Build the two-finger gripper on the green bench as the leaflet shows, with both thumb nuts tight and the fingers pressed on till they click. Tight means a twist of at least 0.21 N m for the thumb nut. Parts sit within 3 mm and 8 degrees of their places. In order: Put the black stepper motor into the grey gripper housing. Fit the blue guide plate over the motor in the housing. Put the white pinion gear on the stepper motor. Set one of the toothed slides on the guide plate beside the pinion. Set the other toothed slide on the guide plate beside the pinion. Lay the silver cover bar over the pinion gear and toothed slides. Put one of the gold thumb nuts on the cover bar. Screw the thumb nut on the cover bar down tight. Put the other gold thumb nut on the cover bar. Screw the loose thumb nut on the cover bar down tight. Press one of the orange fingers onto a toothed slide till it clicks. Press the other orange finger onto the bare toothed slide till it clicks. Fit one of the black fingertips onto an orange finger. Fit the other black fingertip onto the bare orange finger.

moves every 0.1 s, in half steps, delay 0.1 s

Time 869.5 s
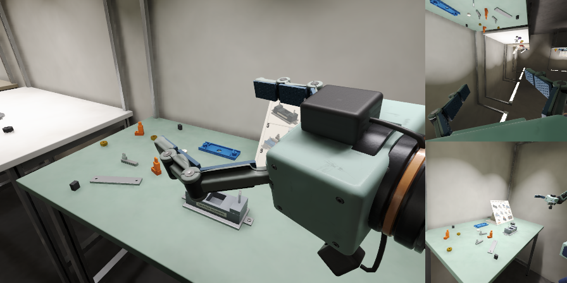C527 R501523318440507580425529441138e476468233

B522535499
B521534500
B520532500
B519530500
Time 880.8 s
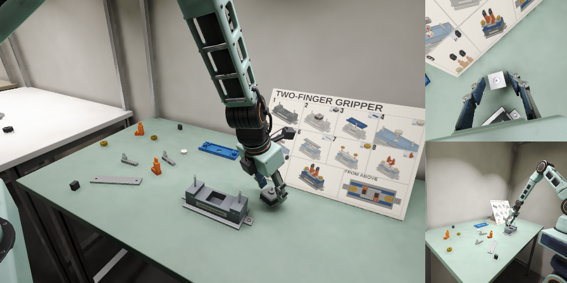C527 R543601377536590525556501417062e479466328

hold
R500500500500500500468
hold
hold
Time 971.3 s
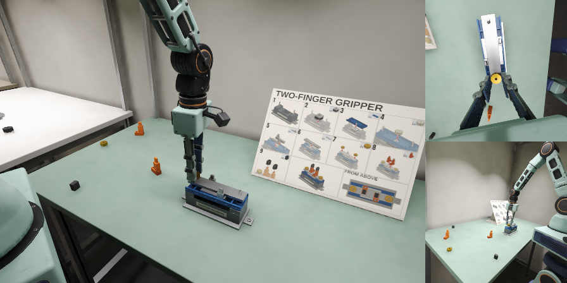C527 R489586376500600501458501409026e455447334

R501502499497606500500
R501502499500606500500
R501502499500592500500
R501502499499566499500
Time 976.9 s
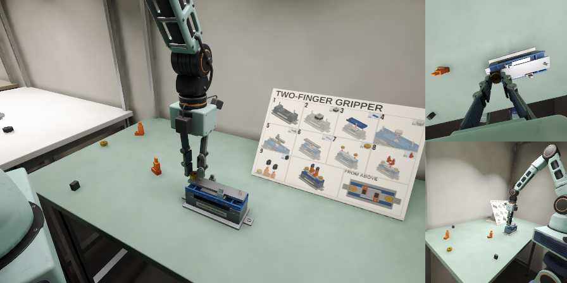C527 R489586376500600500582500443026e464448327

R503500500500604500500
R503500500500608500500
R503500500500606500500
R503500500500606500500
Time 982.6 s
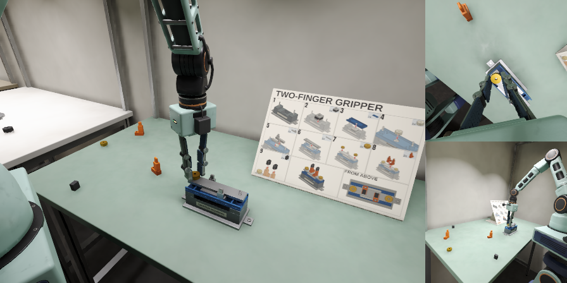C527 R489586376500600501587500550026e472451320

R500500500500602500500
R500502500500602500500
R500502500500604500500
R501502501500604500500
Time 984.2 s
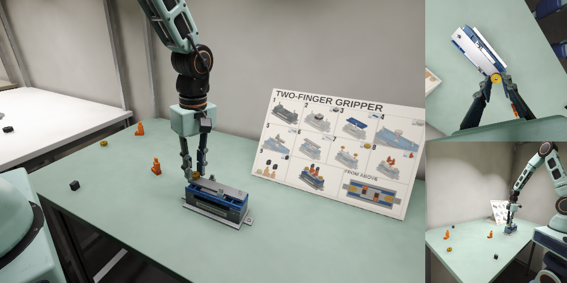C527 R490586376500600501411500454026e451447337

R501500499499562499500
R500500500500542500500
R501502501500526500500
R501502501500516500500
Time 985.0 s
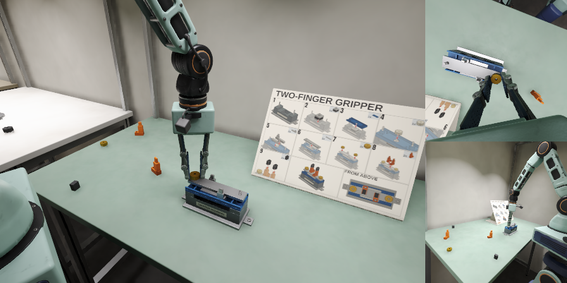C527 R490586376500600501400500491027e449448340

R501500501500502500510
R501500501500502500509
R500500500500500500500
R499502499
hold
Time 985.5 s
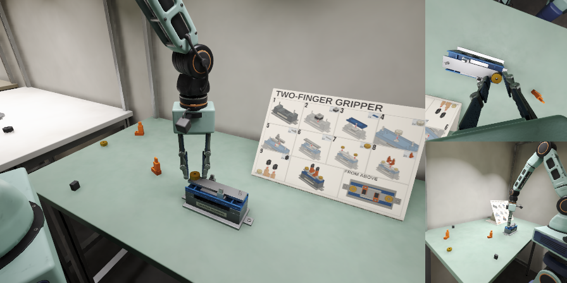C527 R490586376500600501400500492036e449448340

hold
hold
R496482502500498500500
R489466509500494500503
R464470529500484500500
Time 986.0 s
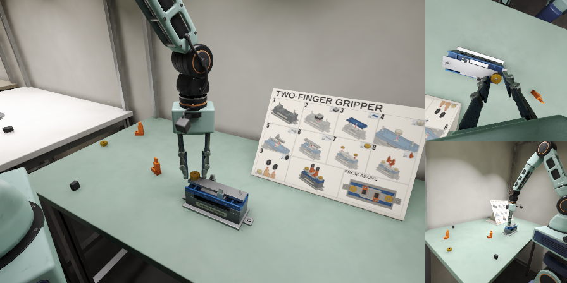C527 R489585377500600501400500491036e448447339

R437490551500472500504
R422502564500466500500
R417506567500464500500
R418508565500464500500e482510524
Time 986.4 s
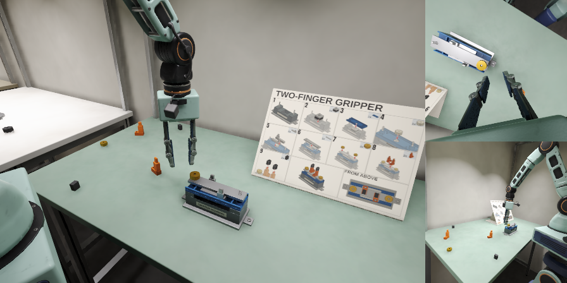C527 R477582386500600501404500473040e442446340

R415512568500462500504
R417514567500462500500
R417514567501464501500
R417512567501464501500
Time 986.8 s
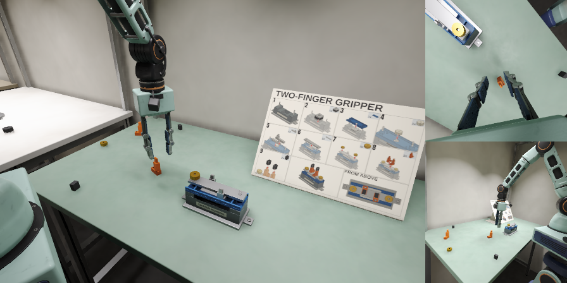C527 R459584401500600500415500447044e437448346

R415512568501464501504
R417514567500464500500
R414514567500462500500
R415514568501462501500
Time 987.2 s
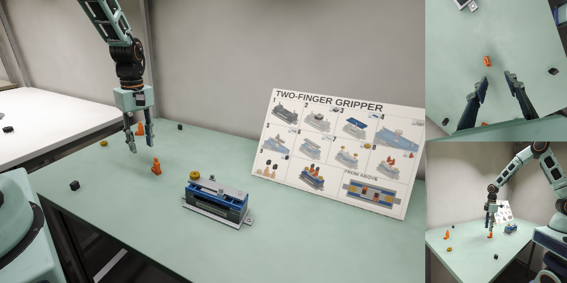C527 R438587417500600500436500423048e430456357

R417514567501464501500
R419514567503464500500
R417514567503464500500
R414514567501464501500e477548542
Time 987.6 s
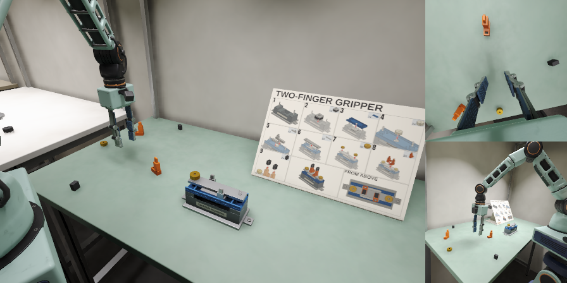C527 R419590432500600500460500408048e423464367

R417516567501464501500e478552543
R418518568501462501500
R419518564501464501500
R429518557503470500500
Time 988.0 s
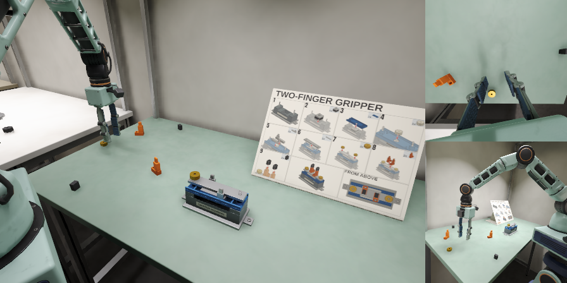C527 R403593445500600500483500401048e419474374

R442518546503474500500
R460516533501482501500
R478514517501492501500
R490508507
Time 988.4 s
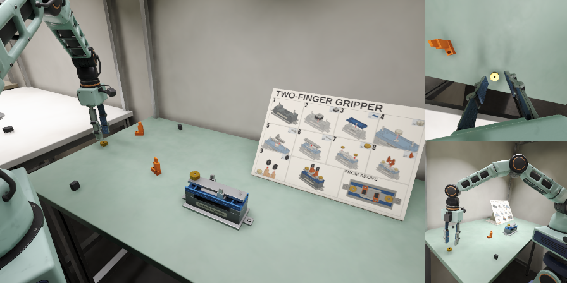C527 R390597455500600500503500400048e413486381

hold
hold
R501500501500500500500
hold
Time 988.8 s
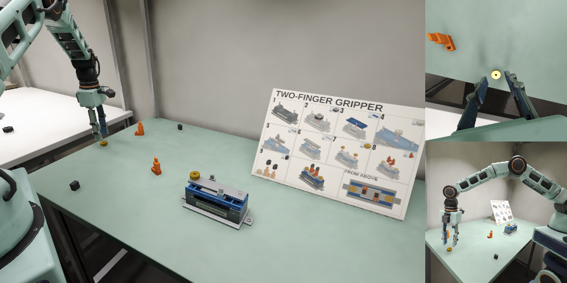C527 R389598456500600500504500400048e412487381

hold
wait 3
R500514500
R499528499
R499534499
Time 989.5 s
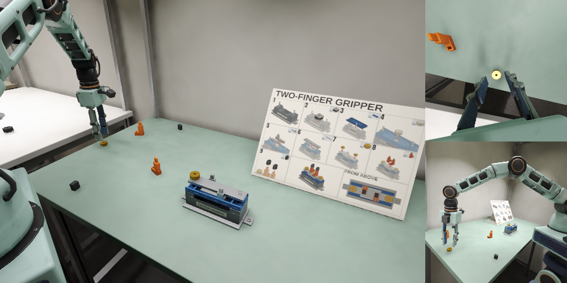C527 R389599456500600500504500400048e412488381

R500528500
R500520500
R500514500
hold
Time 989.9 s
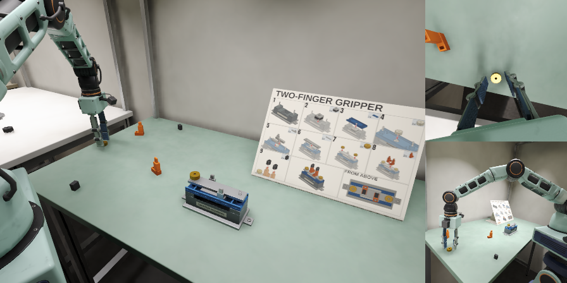C527 R389605456500600500504500400048e412491383

hold
R500500500500500500468
hold
hold
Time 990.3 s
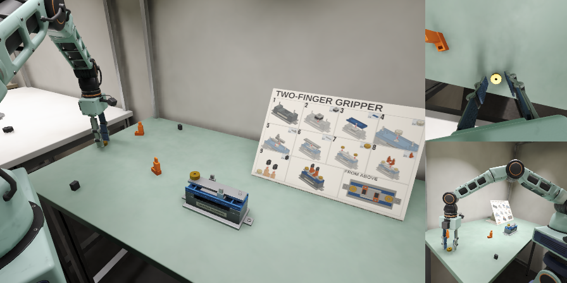C527 R389606456500600500504500400041e412492383

hold
hold
hold
hold
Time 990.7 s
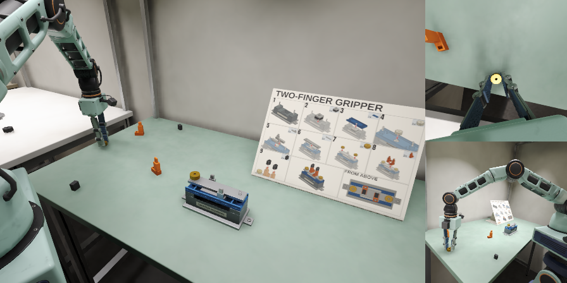C527 R389606456500600500504500400027e412492383

hold
R510484496500496500500
R524468490500494500500
R550460476500490500500
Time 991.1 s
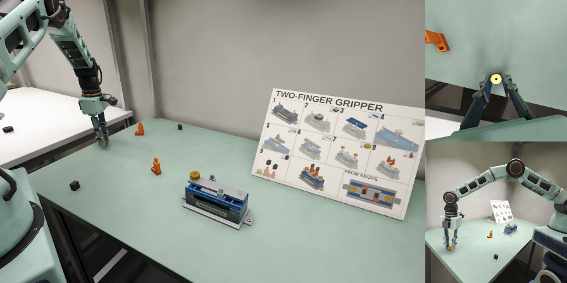C527 R390604455500600500506500400027e412491383

R576466462500484500500
R591472457499480501500
R595476456497480500500
R594480454499482499500e563456469
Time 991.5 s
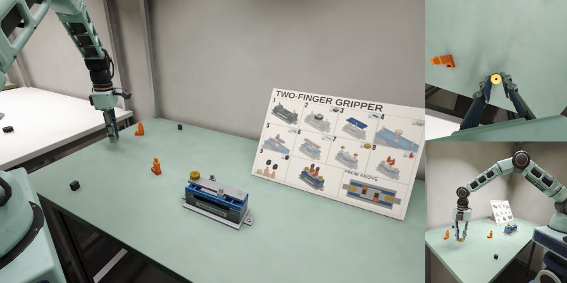C527 R407597447499600501518501402027e422478377

R597480451499482499500
R594480451497480500500
R594480451497480500500
R592480450499482499500
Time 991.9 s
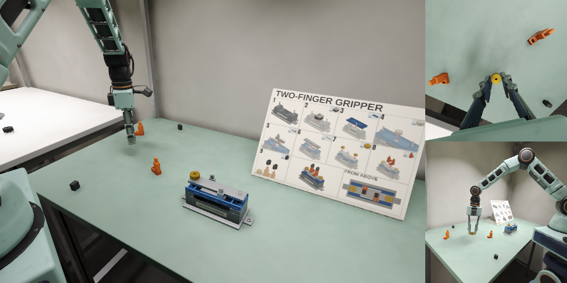C527 R428593437499600501532501405027e435468369

R594480446499480499500
R591480443499480501500
R591480443499480501500
R588480440499482499500
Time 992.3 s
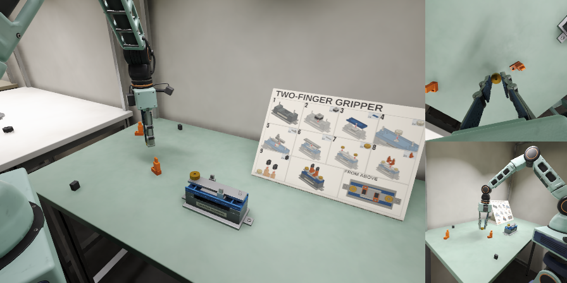C527 R449588425499600501546501411027e446461360

R588482437499482499500
R586482436499480499500
R585480435499480501500
R581480433499482501500
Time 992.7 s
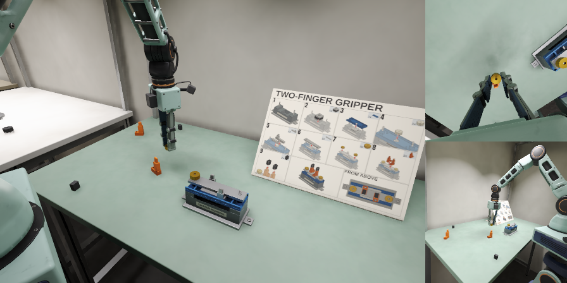C527 R468584411500600501559501419027e455455349

R581480430499482499500
R579480429499480499500e529484444
R576482426499480499500
R575482425500480500500
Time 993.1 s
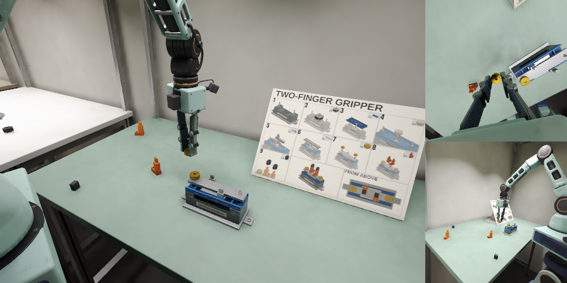C527 R485580396500600501570501429027e461451336

R575480422499480501500
R573482423497482500500
R575486422499482499500
R573492421499480499500
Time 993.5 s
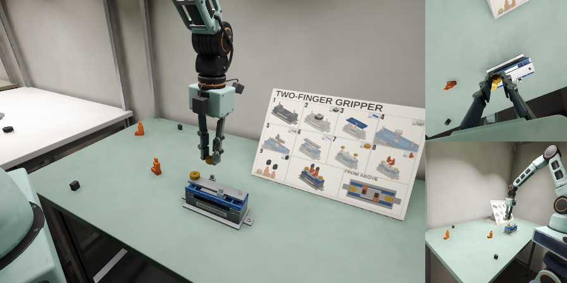C527 R502576379500600500580500440027e465448325

R572500422500480500500
R561514436500484500500
R546526452499488499500
R526526473499492499500
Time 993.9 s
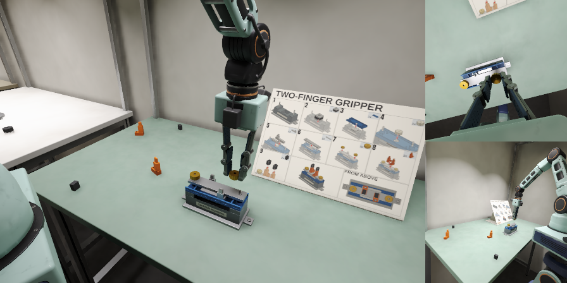C527 R516578364499600501587501451027e470449316

R511522488
R503512497499498499500
R500504500
hold
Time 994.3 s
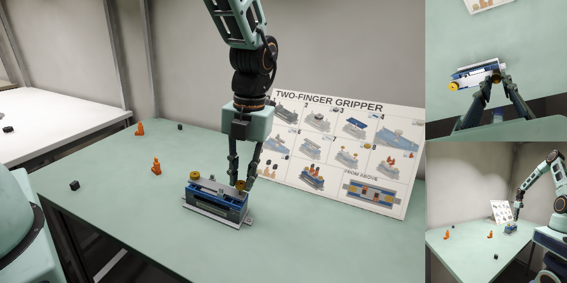C527 R519581361500600500589500454027e474451316

hold
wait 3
R499504501
R500510503
R501512501
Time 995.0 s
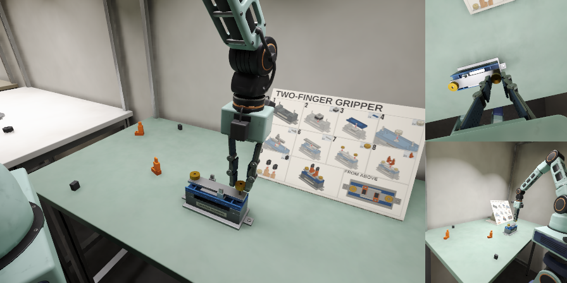C527 R519582361500600500589500454027e474451316

R500512500503500500500
R500514500
R500514500
R500510500
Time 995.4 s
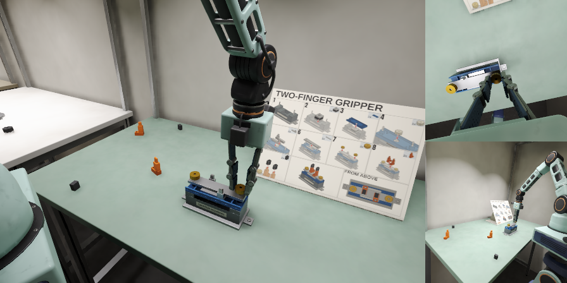C527 R519585361500600501589501454027e476452317

hold
hold
R500504500500542500500
R500504500500584500500
R500504500500600500500
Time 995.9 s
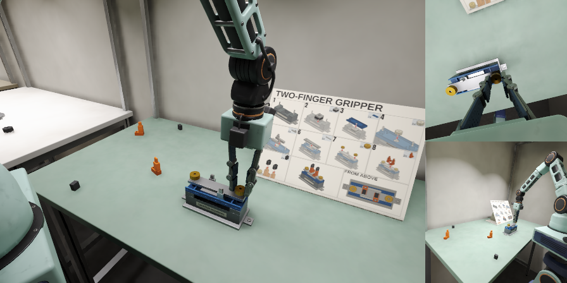C527 R519586361500600501583501444027e475452318

R500502500500602500500e489498523
R500502500499602501500
R500502500500602500500
R500502500500600500500
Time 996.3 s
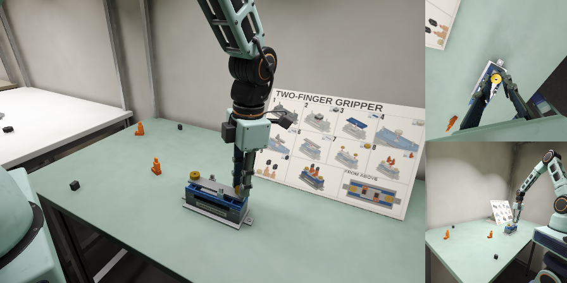C527 R519586361500600501521501402027e472452323

R500502500500600500500
R500502500500600500500
R500502500500602500500
R500502500499600501500
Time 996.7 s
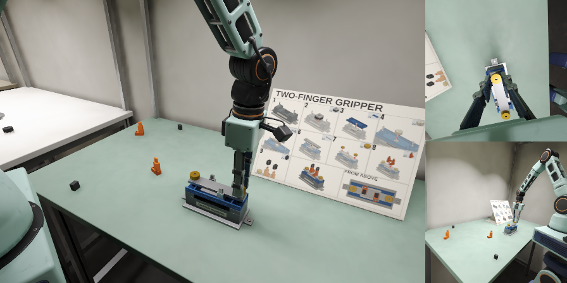C527 R519586361500600501448501415027e469451329

R500502500499600501500
R500502500500600500500
R500502500499596499500
R500500500499578501500e490504519
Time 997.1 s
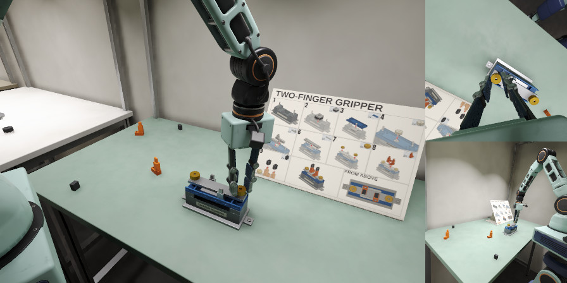C527 R519586361500600501403500474027e465452334

R501500501499554501500
R500500500500528500500
hold
hold
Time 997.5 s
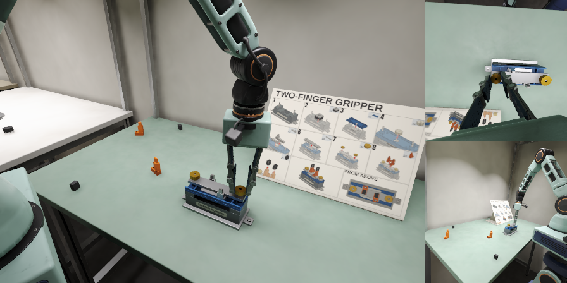C527 R519586361500600501402500517027e463452337

R503502500500500500510
R500502500500500500509
hold
R500500500
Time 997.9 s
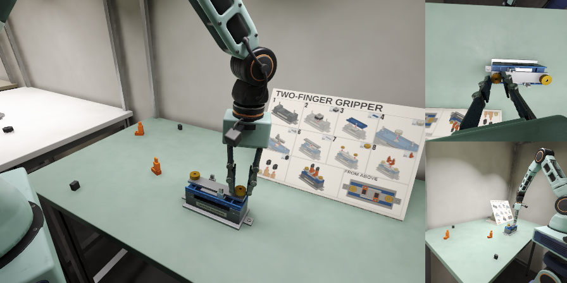C527 R519586361500600501402500518034e463452337

R500498500500492500500
R500500500500456500500
R500500500500416500500
R501500499500398500500
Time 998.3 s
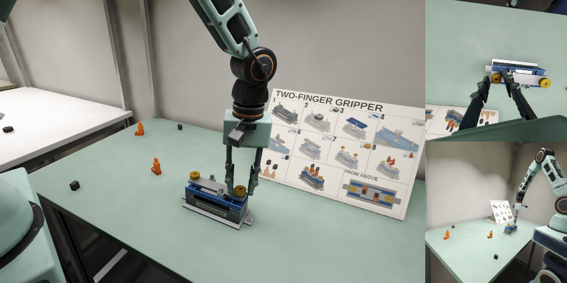C527 R519586361500600501400500503036e464452337

R500500500500396500500
R500500500500394500500
R500500500500396500500
R500500500500396500500
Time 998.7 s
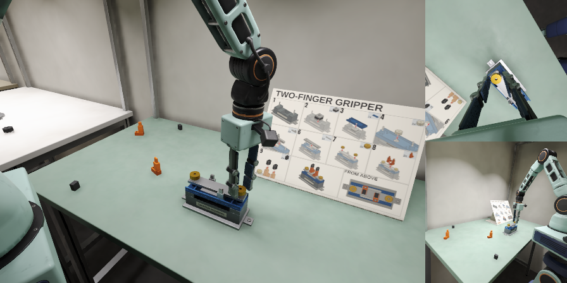C527 R519586361500600500427500431036e467451331

R500500500501396501500e521502467
R500500500501392501500
R500500500500394500500
R499500501500394500500
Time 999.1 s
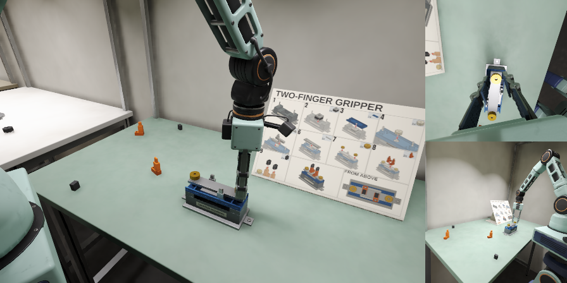C527 R519586361500600501498501400036e471452325

R500500500500394500500
R501500499500394500500
R500500500500394500500
R499500501500396500500e522508468
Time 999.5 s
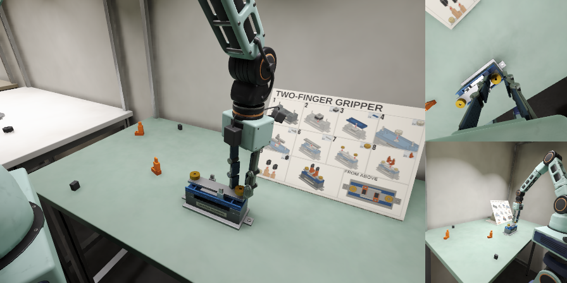C527 R519586361500600500572500430036e474452319

R500500500500394500500
R501500499500396500500
R499500501500394500500
R499500501500394500500
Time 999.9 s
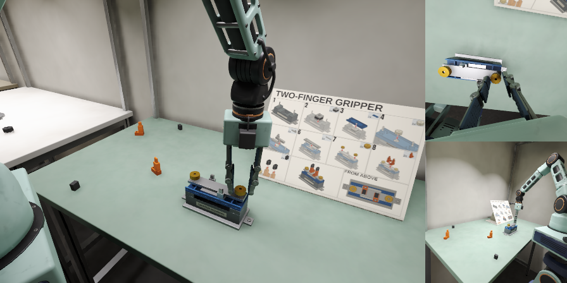C527 R519586361500600500600500502036e479454313

R500502500500398500500
R500500500500422500500
R500500500500448500500
R500500500500472500500
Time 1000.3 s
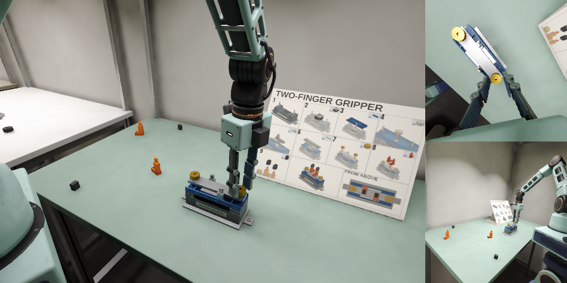C527 R519586361500600500573499568036e482456307

hold
R500500500
hold
R500500500500500500480
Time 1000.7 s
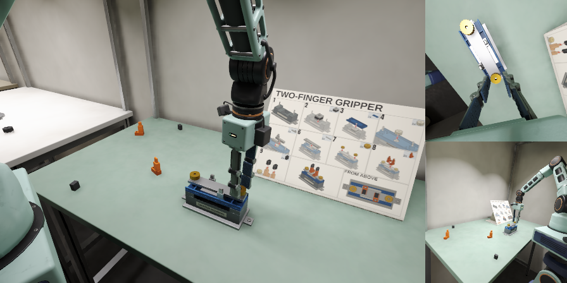C527 R519586361500600501564499576036e483456306

R500500500
hold
hold
hold
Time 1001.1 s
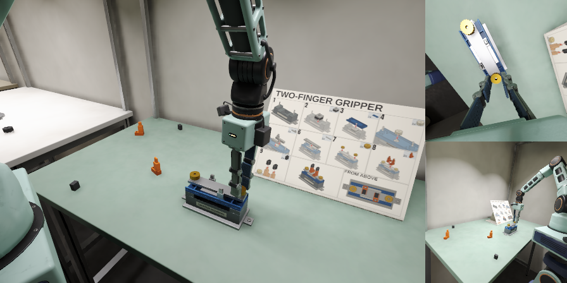C527 R519586361500600500564499577027e483456306

hold
R501500501500508500500
R500500500500544500500
R500500500500584500500
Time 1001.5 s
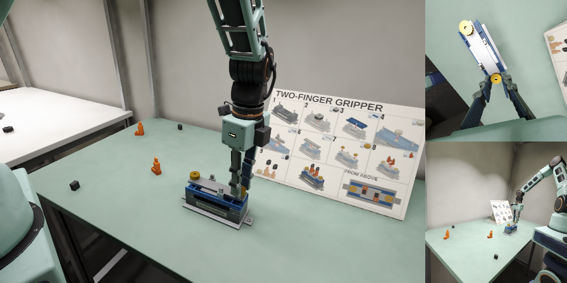C527 R519586361500600500569499572026e483456307

R500500500500602500500
R500500500500606500500
R501500501500606500500e485492524
R501500501500608500500
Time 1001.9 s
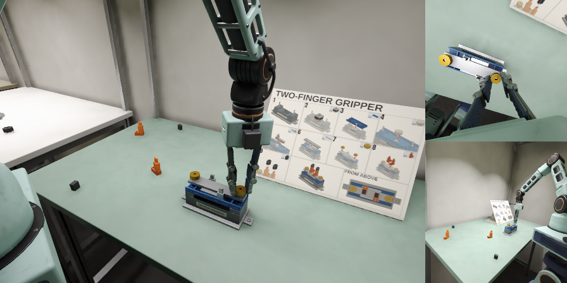C527 R519586361500600500600500504026e479454312

R501500501500606500500
R501500501500608500500
R501500501500608500500
R501500501500606500500
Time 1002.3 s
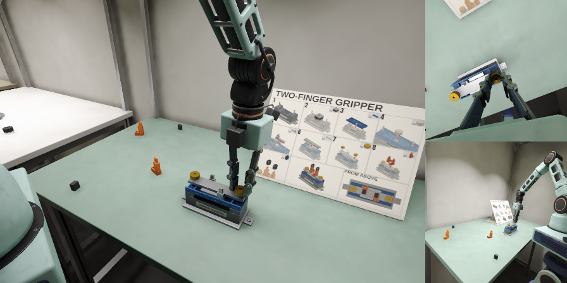C527 R519586361500600500572500431026e475452318

R501500501500606500500
R500500500500604500500
R501500499500606500500
R501500499500606500500
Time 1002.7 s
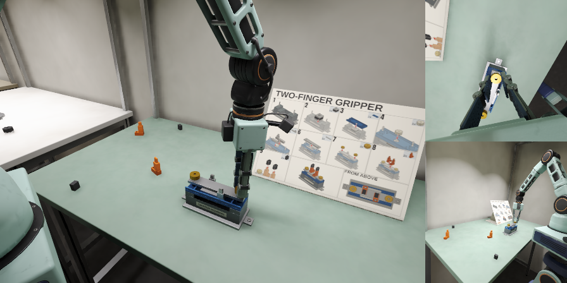C527 R519586361500600500500500400026e471452324

R501500499499606499500
R501500499499604499500
R501500499499606499500e486502523
R501500499500606500500
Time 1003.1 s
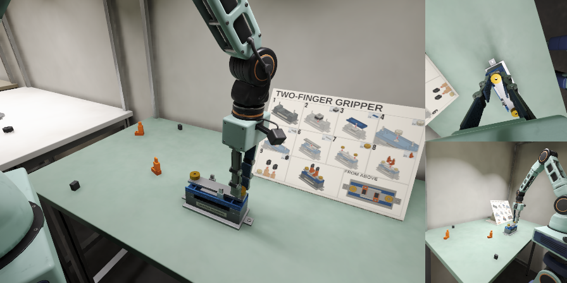C527 R519586361500600501428500430026e468451330

R501500499500606500500
R501500499499602499500
R501500499497580500500
R501500499499554501500
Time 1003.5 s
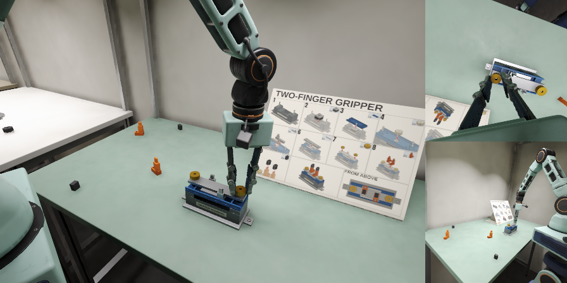C527 R519586361500600501400500505026e464452336

R501500499500528500500
hold
hold
R501500499500500500510
